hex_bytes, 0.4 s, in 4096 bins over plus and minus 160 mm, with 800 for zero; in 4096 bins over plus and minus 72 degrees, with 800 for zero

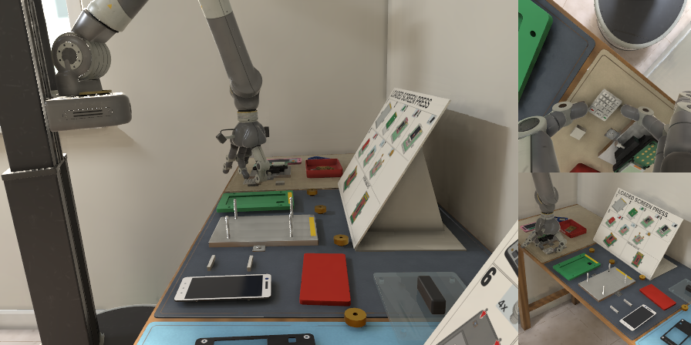R -41 309 1123, 0 100 0, -48 0 88, 53, tips 0 -39 162, 30 122 159, 0 37 164, -30 124 157. Camera 326, -2 25 97, 100 6 0

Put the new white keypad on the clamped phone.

7FC800839800800800A72800800800800800800800800800800800800
